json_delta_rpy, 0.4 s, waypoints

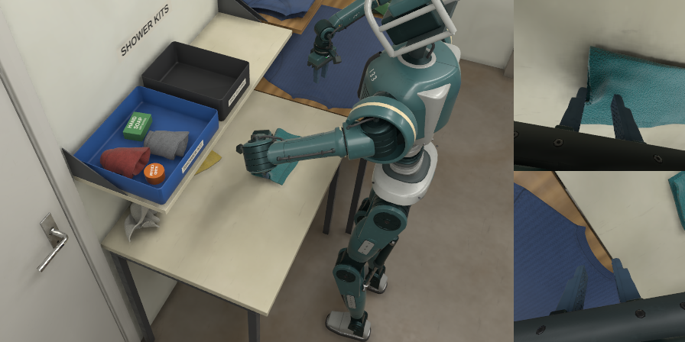R 389 -331 938, -1 1 -100, 33 94 1, 34. L 418 85 814, 0 -23 -97, 0 -97 23, 34. Base. Camera -87 1227 2255, 28 -59 -76, -91 -42 -1

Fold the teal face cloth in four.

{"left": {"position": {"x": -4.5, "y": 11.1, "z": 12.0}, "rotation": {"roll": 1.3, "pitch": 0.4, "yaw": 0.5}}}
